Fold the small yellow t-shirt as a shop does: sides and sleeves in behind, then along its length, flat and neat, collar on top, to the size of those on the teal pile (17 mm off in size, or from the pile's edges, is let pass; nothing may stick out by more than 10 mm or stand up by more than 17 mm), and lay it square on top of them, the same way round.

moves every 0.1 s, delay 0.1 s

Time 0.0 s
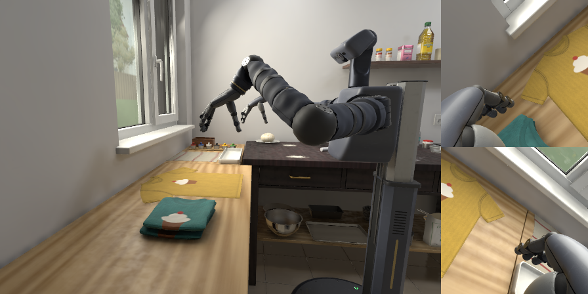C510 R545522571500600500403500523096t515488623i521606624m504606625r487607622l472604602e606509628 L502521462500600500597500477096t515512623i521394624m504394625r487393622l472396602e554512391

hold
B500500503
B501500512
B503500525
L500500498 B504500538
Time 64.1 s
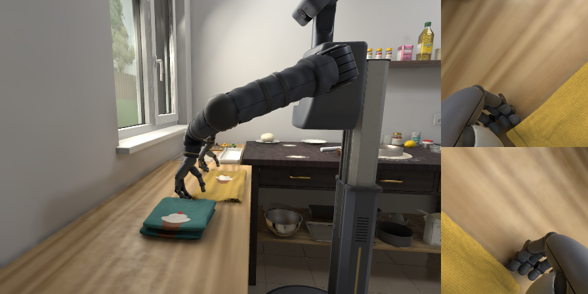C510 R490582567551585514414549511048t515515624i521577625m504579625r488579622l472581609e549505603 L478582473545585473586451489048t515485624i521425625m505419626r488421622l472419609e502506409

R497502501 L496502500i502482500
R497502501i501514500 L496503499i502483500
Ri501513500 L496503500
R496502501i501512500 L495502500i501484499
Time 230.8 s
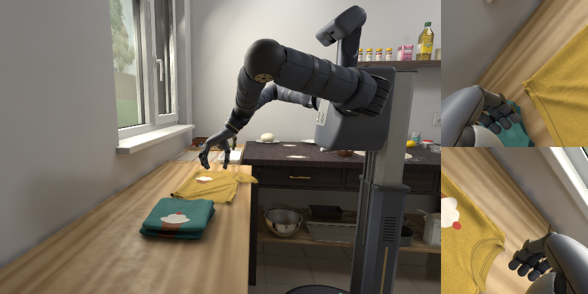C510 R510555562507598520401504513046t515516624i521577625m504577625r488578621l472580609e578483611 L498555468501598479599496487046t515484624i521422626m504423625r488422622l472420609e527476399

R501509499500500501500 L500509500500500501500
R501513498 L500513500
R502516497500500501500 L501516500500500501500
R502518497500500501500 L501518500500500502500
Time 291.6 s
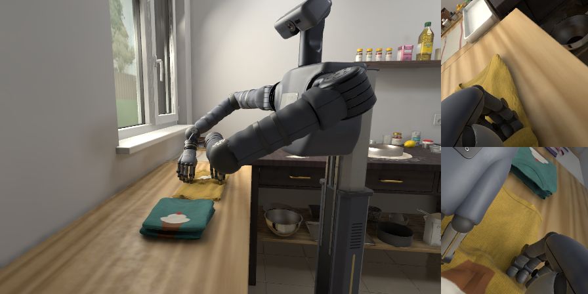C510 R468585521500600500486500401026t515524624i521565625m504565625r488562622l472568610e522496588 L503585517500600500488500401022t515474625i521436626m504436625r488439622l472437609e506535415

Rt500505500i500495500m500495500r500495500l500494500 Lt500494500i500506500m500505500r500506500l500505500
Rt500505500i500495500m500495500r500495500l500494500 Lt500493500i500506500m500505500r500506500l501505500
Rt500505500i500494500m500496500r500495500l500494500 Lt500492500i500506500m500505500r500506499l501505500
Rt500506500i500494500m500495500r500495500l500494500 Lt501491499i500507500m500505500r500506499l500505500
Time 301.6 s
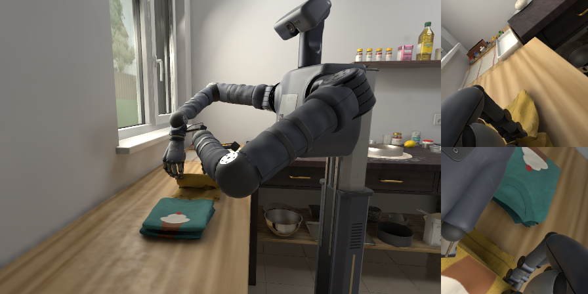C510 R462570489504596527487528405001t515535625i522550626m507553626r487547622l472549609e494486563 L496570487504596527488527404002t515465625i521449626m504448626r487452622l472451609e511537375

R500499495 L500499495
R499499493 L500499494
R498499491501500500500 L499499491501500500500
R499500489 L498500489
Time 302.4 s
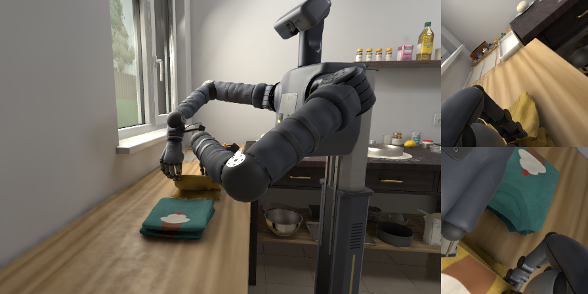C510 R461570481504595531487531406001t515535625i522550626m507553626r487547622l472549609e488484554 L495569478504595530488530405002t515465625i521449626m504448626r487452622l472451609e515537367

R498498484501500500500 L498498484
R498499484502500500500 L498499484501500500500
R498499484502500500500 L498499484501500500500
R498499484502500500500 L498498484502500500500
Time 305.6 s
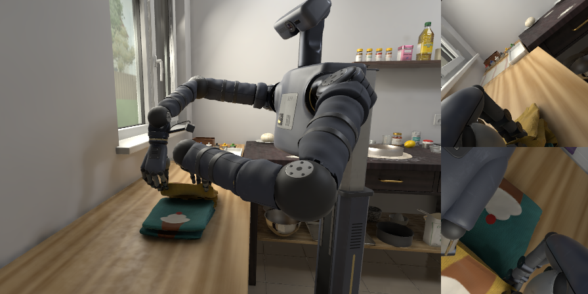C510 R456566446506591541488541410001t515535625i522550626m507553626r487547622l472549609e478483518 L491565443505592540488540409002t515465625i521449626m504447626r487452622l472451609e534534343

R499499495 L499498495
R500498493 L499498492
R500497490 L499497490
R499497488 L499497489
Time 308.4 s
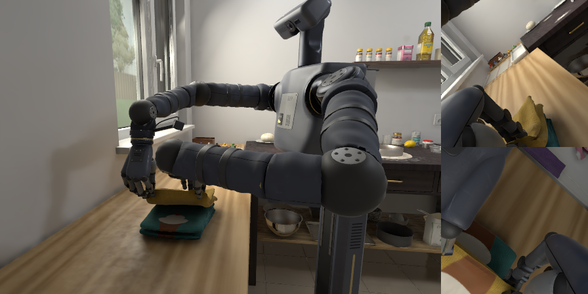C510 R452562418506590542488543410001t515535625i522550626m507553626r487547622l472549609e481491490 L487560416505591541488542410002t515465625i521449626m504447626r487452622l472451609e545527334

hold
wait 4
R500500500 L500500499
R500501499e500505500 L500501499
R500502497e500511498 L500502497
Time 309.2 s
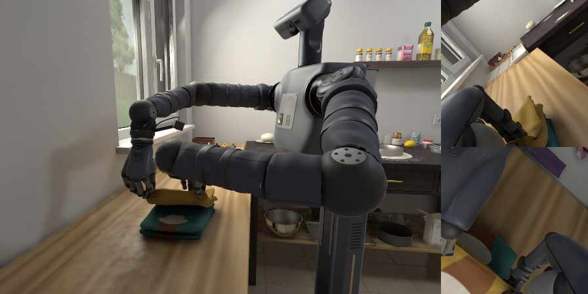C510 R452562418506590542488543410001t515535625i522550626m507553626r487547622l472549609e480492490 L487560415505591541488542410002t515465625i521449626m504447626r487452622l472451609e545527334

R499503495e501511497 L499503496
R499505494e503509494 L499505494
R499506493e503509493 L499506493e501501500
R500507492e503510492 L500507492e504499498
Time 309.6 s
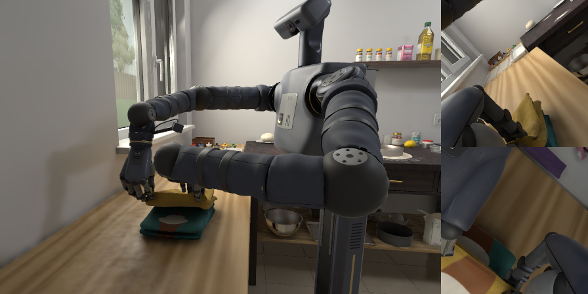C510 R452564416506590542488543410001t515535625i522550626m507553626r487547622l472549609e481496488 L487563413505591541488542410002t515465625i521449626m504447626r487452622l472451609e546527333

R500507492e503510492 L500507492e503499499
R500508493e503510492 L500507493e502501500
R500508494e504510492 L500507494e502501500
R499508494e504510492 L499508494501500500500e502502500
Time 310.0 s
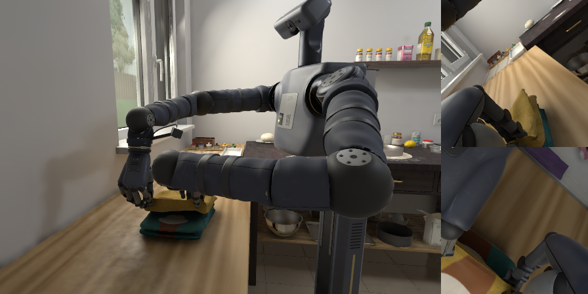C510 R452567412506590542488543410001t515535625i522550626m507553626r487547622l472549609e483501484 L487566410505591541488542410002t515465625i521449626m504447626r487452622l472451609e547527333

R499509495e504510492 L499509494
R500509495501500500500e505509490 L500510495501500500500
R500509495e506510490 L500509496
R500508495e505510491 L500508496
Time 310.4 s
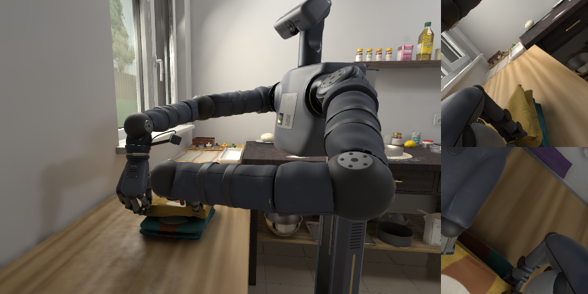C510 R452571410506590543489544411001t515535625i522550626m507553626r487547622l472549609e485505480 L487570407505590543488543411002t515465625i521449626m504447626r487451622l472451609e548528333

R500508497e504509494 L500508496
R500507498 L500507497
R500506498 L500506498
L500504499
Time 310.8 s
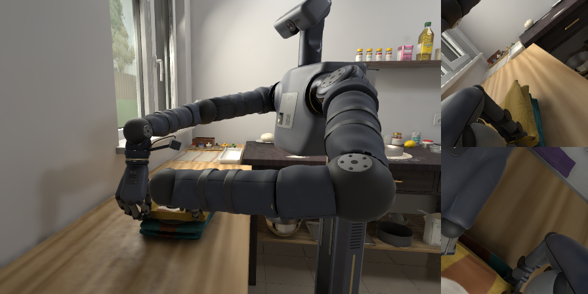C510 R451574409506590543488544411002t515535625i522551626m507553626r487547622l472549609e487508478 L487573406505590543488543411002t515465625i521449626m504447626r487451622l472451609e548529334

R500503499
L499501500
hold
L500501500501500499500
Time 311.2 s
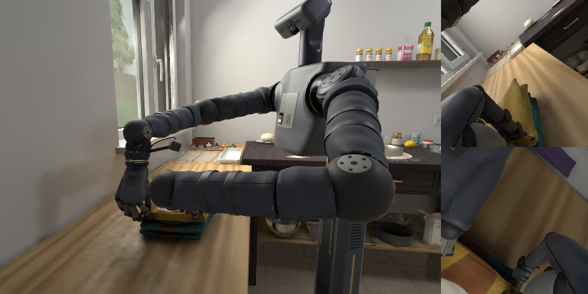C510 R451574409506590543488544411002t515535625i522551626m507553626r487547622l472549609e487508477 L486573406505590543488543411002t515465625i521449626m504447626r487451622l472451609e548529334

hold
L500501500500500500500
hold
hold
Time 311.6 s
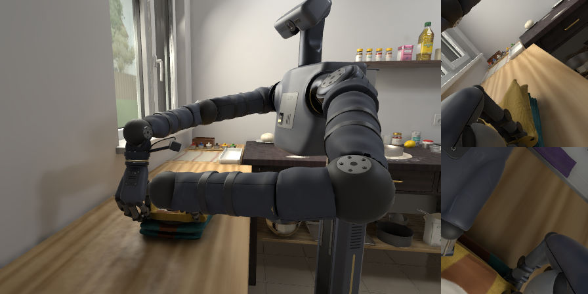C510 R451574409506590544488544411002t515535625i522551626m507553626r487547622l472549609e487508477 L487573406506590543488544411002t515465625i521449626m504447626r487451622l472451609e548530334

R500502500500500500500
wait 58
L499501499
R500502499 L499501498
R500502498 L499501498
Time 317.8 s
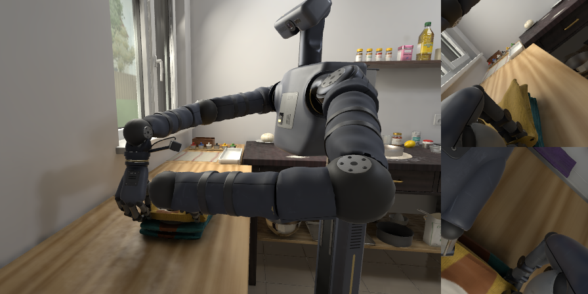C510 R451574409506590544488544411002t515535625i522551626m507553626r487547622l472549609e487508477 L486573406506590543488544411002t515465625i521449626m504447626r487451622l472451609e548530334

R500502497499500500500 L499501497499500500500
R499502496 L499500496
R499502496499500500500 L499500496499500500500
L499501497
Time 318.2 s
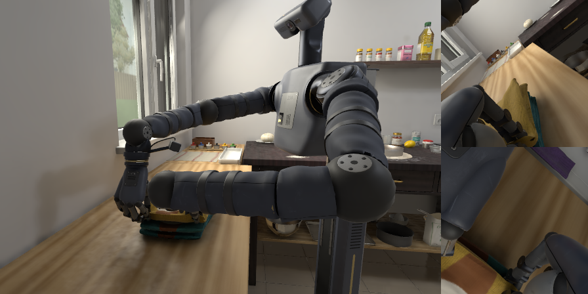C510 R451574407506590543488543411002t515535625i522551626m507553626r487547622l472549609e488508476 L486573405506590542488543410002t515465625i521449626m504447626r487451622l472451609e548529334

R500501498 L500501497
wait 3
Rt505540480 Lt505460480
Rt503529487i498487494m498494496r499506501l498506502 L499500500t504470487i498513494m500505496r500495500l499494501
R499501499t501504497i499509501m498510499r499517501l498518502 Lt501495497i500491501m500488500r500486501l497483502
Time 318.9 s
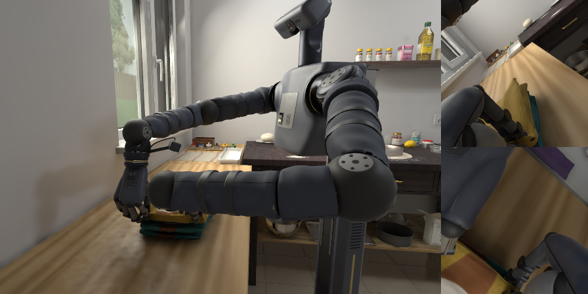C510 R451574407506590543488543411002t515535625i522551626m507553626r487548622l472549609e488508476 L486573404506591542488542410002t515465625i521449626m504447626r487451622l472451609e549529333

Rt500483500i500525501m498519500r500525501l500529500 Lt501517500i500475501m500481500r499477500l500472500
Rt500477500i499523499m498523499r500524499 Lt501523500i501477499m500477499r500476499
Rt500476500i500521498m499518499r501514499l502513499 Lt500524500i501481498m500485499r501485499
R500501500t500489500i499518498m500509500r501508499l502506499 Lt500510499i500492498r501492499l502493499
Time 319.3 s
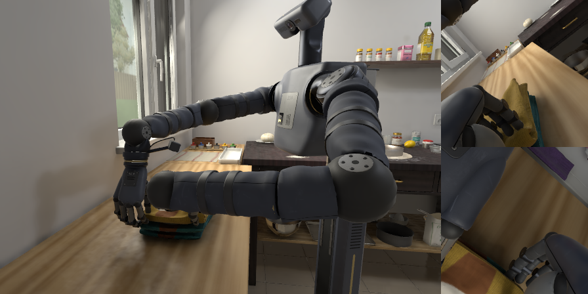C510 R451574407506590543488543410038t515520624i521572626m504574625r487574622l471577610e488508475 L486573404506591542488542410039t515480625i521426626m504425626r487426622l471424610e549529333

Rt500498500i500505499m500502500 Lt500502500i500498500
Ri500500501
Rt500502500i500497501m500499500
hold
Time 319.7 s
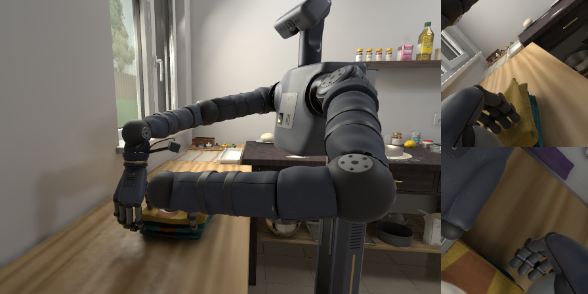C510 R451574407506590543488543410050t515514624i521580625m504579625r488579622l473581609e488508475 L486573404506591542488542410049t515485624i521422626m504422625r488421622l473419609e549529333

Rt500501500 L500499500
R500499500
hold
R501498500 L501499500
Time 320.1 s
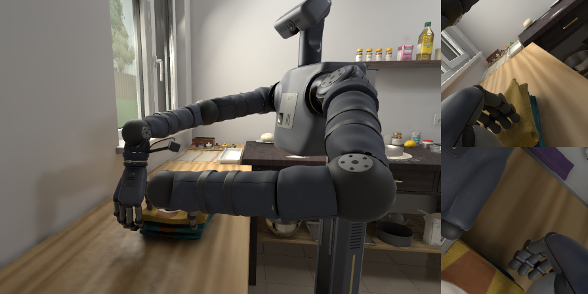C510 R451574407506590543488543410049t515515624i521579625m504578625r488579622l473581609e488508475 L486573404506591542488542410048t515485624i521422626m504422625r487421622l473419609e548529333

L500498500
R500499501
L500499500
hold
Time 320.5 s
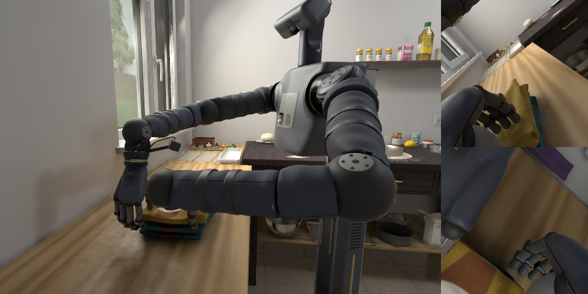C510 R451574407506590543488543410048t515515624i521579625m504578625r488579622l473581609e488508476 L486572404506591542488542410048t515485624i521422626m504422625r487421622l473419609e549529333

hold
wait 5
R500499499
R500499499499500500500 L500500500499500500500
R500499498 L500499499
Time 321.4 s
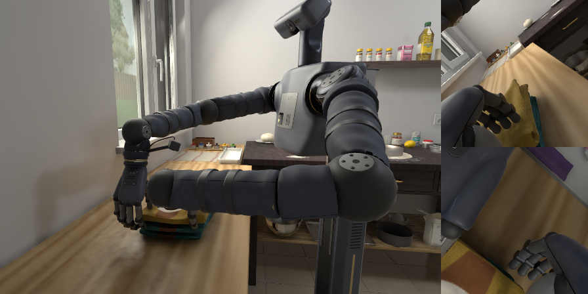C510 R451573406506591542488542410048t515515624i521579625m504578625r488579622l473581609e488508476 L486572404506591542488542410048t515485624i521422626m504422625r487421622l473419609e549529333

R499499498498500500500 L500498498499500500500
R500498497497500500500 L500497497499500500500
R500497496497500501500 L500497496498500500500
R499495495497500501500 L499496495497500500500
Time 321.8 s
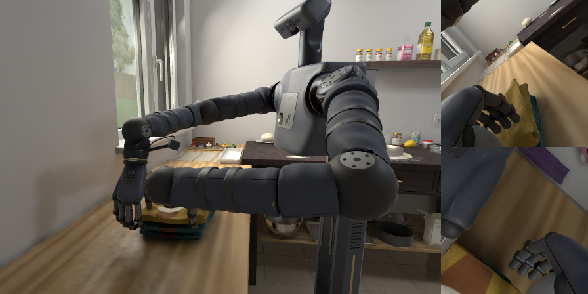C510 R451573405505592539488539409048t515515624i521579625m504578625r488579622l473581609e487508476 L486571403506592540488540409048t515485624i521422626m504422625r487421622l473419609e549528333

R499494495496500500500 L499495495497500501500
R499493496495500500500 L500493495497500501500
R500492497495500501500 L500492495496500500500
R500491498495500501500 L499491496495500500500
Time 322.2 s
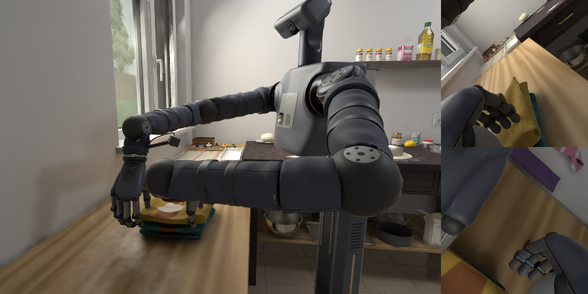C510 R451570403505594533488533406048t515515624i521579625m504578625r488579622l473581609e486507479 L486569400505593535488536407048t515485624i521422626m504422625r487421622l473419609e549525332

R500490500495500501500 L499490497495499501500
R500489501494501500500 L500488498495498501500
R500487503494502500500 L500486498494498501500
R500485504494502501500 L500484498494497500500
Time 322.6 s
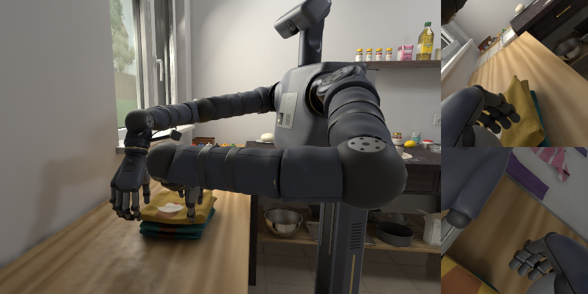C510 R450565403504597525486525404048t515515624i521579625m504578625r488579622l473581609e483506486 L485564398503596528490528404048t515485624i521422626m504422625r487421622l473419609e549522330

R499484505494502501500e492492520 L500483499494495500500
R499484506495502500500 L500483499494494500500
R500484506496503500500 L501484499494494500500
R501485506497504501500 L500486499494494500500
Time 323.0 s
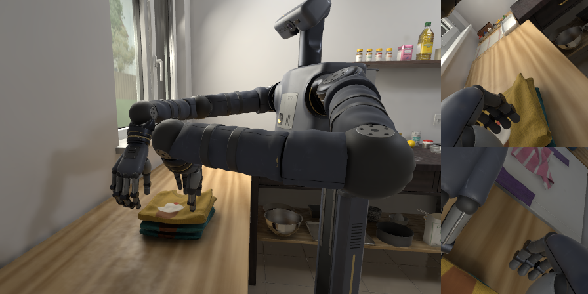C510 R450558405504598517483518403048t515515624i521579625m504578625r488579622l473581609e480503493 L485557398501598519497519402048t515485624i521422626m504422625r487421622l473419609e550518328

R501486508498504501500 L500488500495493501500
R502487512499504500500 L500490500496493501500
R503488518500505500500 L500490500496493500500
R504488523500506501500 L500491500496492500500e502490497
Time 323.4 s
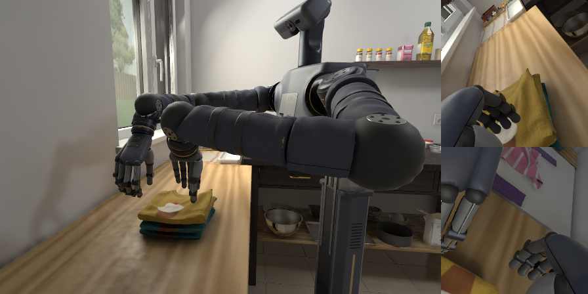C510 R451553410504599515476516404048t515515624i521579625m504578625r488579622l473581609e478500501 L485552397499599512508512401048t515485624i521422626m504422625r487421622l473419609e551515327

R506488527500507502500 L500491501496492500500
R507488531500507502500 L500491501496492500500
R508488532500508502500e498486534 L500491500496491501500
R508490533501509502500 L500492500496490501500
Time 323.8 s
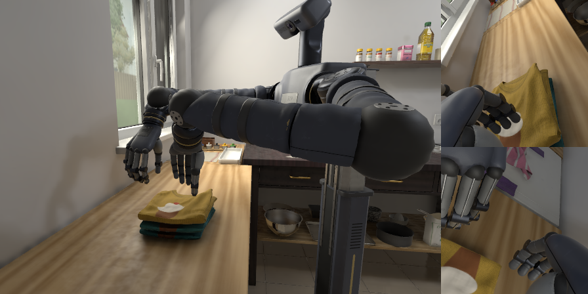C510 R454547422502599514465514407048t515515624i521579625m504578625r488579622l473581609e477495516 L485548397497600505520506402048t515485624i521422626m504422625r487421622l473419609e552511326

R509491532501509502500 L500492500496489500500
R509493530501509501500 L499492500496489500500
R509494528501510501500 L499493500496489501500
R509496525502510502500 L499494501497488501500
